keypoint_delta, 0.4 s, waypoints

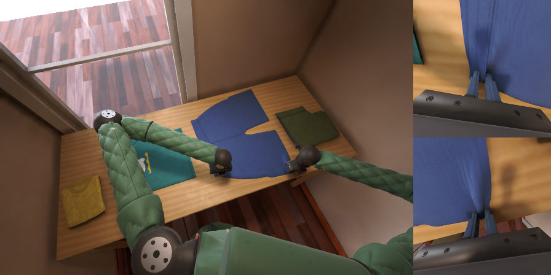R 465 986 327, 0 100 1, 97 -1 24, 14. L 69 985 312, -1 100 0, 99 1 15, 14. Base. Camera 1001, 0 88 47, 100 0 0

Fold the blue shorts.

R496502498507501502492501498 L504503501493499498507499501 B500500500
